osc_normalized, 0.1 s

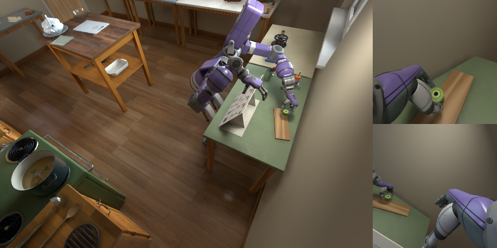R 359 -307 383, 17 0 -98, 98 0 17, 96, tips 15 -12 123, 21 106 124, 4 106 125, -13 107 122. L 585 -34 53, -12 -42 -90, -96 28 0, 21, tips 15 -21 125, 15 -71 125, 7 -44 67, -10 -41 59. Base. Camera 449 -1091 1119, -36 46 -81, 85 51 -8

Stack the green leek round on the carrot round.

[0.000, 0.000, 0.000, 0.000, 0.000, 0.000, -1.00, 0.000, 0.000, 0.000, 0.000, 0.000, 0.000, 0.000, 0.000, 0.000, 0.000, 0.000, 0.000, 0.002, 0.121, 0.076, 0.001, -0.002, 0.021, 0.86, 0.000, 0.000, 0.000, 0.000, 0.000, 0.000, 0.000, 0.000, 0.000, 0.000, 0.000, 0.000, 0.000, 0.000, 0.000]
